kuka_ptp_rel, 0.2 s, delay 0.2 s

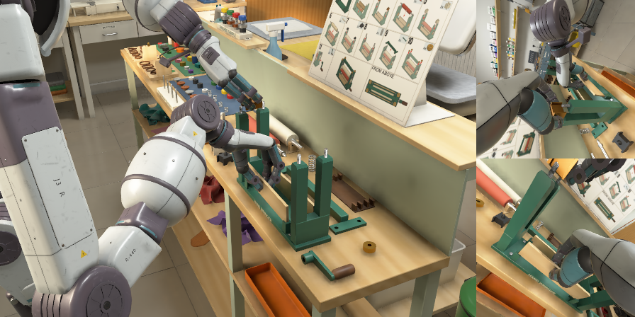R joints 10 24 -36 128 -16 -82 35, 495 -90 75, 18 -15 -97, 98 7 17, 1, tips 23 47 153, 32 68 154, 6 68 154. L joints 89 57 -104 135 30 -34 -1, 520 48 239, 64 -6 -77, 5 100 -4, 27, tips 22 -35 153, 29 -83 154, 6 -83 155. Torso joints 560. Base. Camera 77 -1002 672, 32 82 -47, 92 -38 -4

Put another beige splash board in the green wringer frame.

R: PTP_REL {A1 0.10, A2 -0.61, A3 0.06, A4 -0.40, A5 -0.67, A6 -0.48, A7 0.42}
R: GRIP(0.0)
L: PTP_REL {A1 0.01, A2 0.05, A3 -0.03, A4 -0.03, A5 0.03, A6 0.09, A7 -0.04}
L: GRIP(12.6)
